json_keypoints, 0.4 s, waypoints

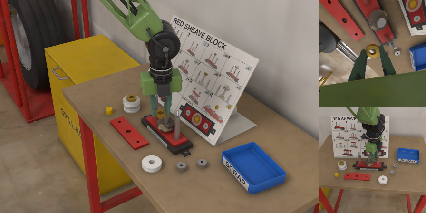R 878 -118 127, 0 0 -100, 99 -13 0, 32. Base. Camera 521 -1070 857, 29 77 -57, 94 -34 1
{"arm": {"points": [877.6, -118.2, 246.9, 851.7, -114.2, 126.9, 903.4, -121.1, 126.9]}, "base": [0.0, 0.0, 0.000]}

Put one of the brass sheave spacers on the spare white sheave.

{"arm": {"points": [828.6, -179.8, 191.9, 817.6, -178.1, 71.9, 838.8, -180.8, 71.8]}, "base": [-0.1, 0.5, 0.001]}
